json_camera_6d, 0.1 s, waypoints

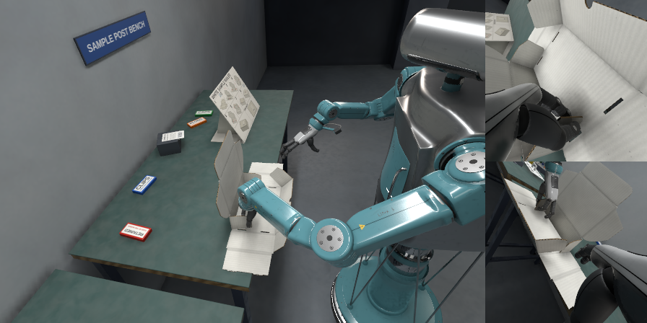R 248 -24 1175, -3 82 57, -94 16 -29, 96, tips 15 -37 106, 21 130 107, 4 130 108. L 11 227 976, -19 90 39, -4 39 -92, 17, tips 26 -48 120, 22 -61 124, 3 -101 126. Base. Camera 1604, -10 -79 -61
{"right": {"position": [0.248, -0.024, 1.175], "rotation": [0.327, 0.548, -0.770, -0.944, 0.162, -0.286], "gripper": 0.096, "thumb": [0.015, -0.037, 0.106], "index": [0.021, 0.130, 0.107], "middle": [0.004, 0.130, 0.108]}, "left": {"position": [0.011, 0.227, 0.976], "rotation": [0.982, 0.185, 0.038, -0.038, 0.390, -0.920], "gripper": 0.017, "thumb": [0.026, -0.048, 0.120], "index": [0.022, -0.061, 0.124], "middle": [0.003, -0.101, 0.126]}, "base": [0.000, 0.000, 0.000]}

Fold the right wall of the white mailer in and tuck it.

{"right": {"position": [0.255, -0.028, 1.195], "rotation": [0.314, 0.552, -0.772, -0.945, 0.108, -0.307], "gripper": 0.096, "thumb": [0.016, -0.036, 0.107], "index": [0.021, 0.130, 0.107], "middle": [0.004, 0.131, 0.108]}, "left": {"position": [0.014, 0.243, 0.979], "rotation": [0.984, 0.175, 0.016, -0.046, 0.343, -0.938], "gripper": 0.002, "thumb": [0.027, -0.071, 0.106], "index": [0.020, -0.043, 0.116], "middle": [0.005, -0.105, 0.126]}, "base": [0.000, 0.000, 0.000]}
